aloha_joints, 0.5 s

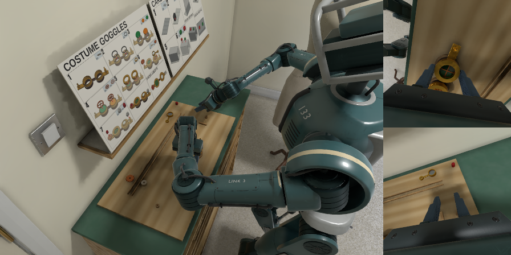R joints 58 57 -85 110 22 -59 -102, 529 -267 85, 68 -6 -73, -8 -100 0, 34. L joints 70 16 -92 82 73 -80 -16, 462 26 51, -1 -1 -100, 99 12 -1, 58. Torso joints 443. Base. Camera 196 625 911, 27 -65 -71, -92 -39 0
[1.229, 0.273, -1.603, 1.427, 1.271, -1.401, -0.271, 0.53, 1.014, 1.001, -1.492, 1.917, 0.380, -1.026, -1.781, 0.31, 0.443, 0.000, 0.000, 0.000]

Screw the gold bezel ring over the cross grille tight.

[1.283, 0.265, -1.686, 1.420, 1.333, -1.345, -1.341, 0.51, 1.013, 1.001, -1.492, 1.916, 0.379, -1.025, -1.780, 0.31, 0.443, 0.000, 0.000, 0.000]
